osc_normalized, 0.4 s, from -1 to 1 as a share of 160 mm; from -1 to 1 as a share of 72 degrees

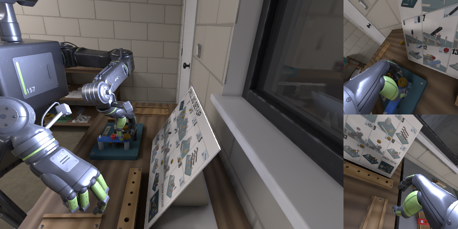R 503 -341 123, -1 0 -100, 100 0 -1, 50, tips 15 14 124, 24 79 125, 6 79 125, -10 41 66, -21 39 59. L 447 -10 86, 0 0 -100, -25 -97 0, 31, tips 15 -24 124, 24 -70 125, 6 -70 125, -10 -40 66, -22 -39 60. Base. Camera 730 -585 478, -17 89 -43, 98 21 6

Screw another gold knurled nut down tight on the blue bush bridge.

[0.000, 0.000, 0.000, 0.000, 0.000, 0.000, -0.05, 0.000, 0.000, 0.000, 0.000, 0.000, 0.000, 0.000, 0.000, 0.000, 0.000, 0.000, 0.000, 0.000, 0.000, 0.000, 0.000, 0.000, 0.000, 0.000, 0.000, 0.000, 0.81, 0.002, -0.028, 0.000, -0.002, 0.035, 0.001, 0.000, 0.030, 0.001, 0.000, 0.000, 0.000, 0.000, 0.000, 0.000, 0.000, 0.000, 0.000]
